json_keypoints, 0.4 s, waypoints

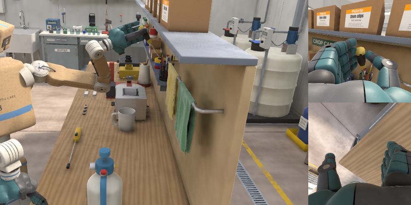R 662 -241 102, 0 0 -100, 0 100 0, 156, tips 0 -96 181, 43 93 184, 14 93 184, -14 93 184, -43 93 184. L 474 592 662, 31 90 31, 91 -37 17, 24, tips 0 30 179, 43 -19 184, 14 -19 184, -14 -19 184, -43 -19 184. Camera 1514 -585 895, -57 73 -38, 77 63 6
{"right": {"points": [662.5, -240.3, 222.5, 662.3, -328.9, 102.7, 662.1, -152.5, 102.2], "thumb": [0.0, -95.8, 180.6], "index": [42.7, 92.9, 183.7], "middle": [14.2, 92.9, 183.7], "ring": [-14.2, 92.9, 183.7], "little": [-42.7, 92.9, 183.7]}, "left": {"points": [437.1, 483.6, 624.5, 493.8, 583.5, 665.5, 453.7, 599.7, 658.2], "thumb": [0.0, 30.4, 179.4], "index": [42.7, -19.3, 183.6], "middle": [14.2, -19.3, 183.6], "ring": [-14.2, -19.3, 183.6], "little": [-42.7, -19.2, 183.6]}}

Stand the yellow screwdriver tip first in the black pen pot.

{"right": {"points": [662.9, -240.9, 222.0, 662.8, -329.3, 102.2, 662.7, -152.9, 101.9]}, "left": {"points": [468.2, 516.4, 610.3, 526.7, 619.8, 632.4, 499.9, 631.2, 630.6], "thumb": [0.0, 9.0, 172.0], "index": [42.7, -9.9, 180.6], "middle": [14.2, -9.4, 179.6], "ring": [-14.2, -9.4, 179.6], "little": [-42.7, -9.9, 180.6]}}
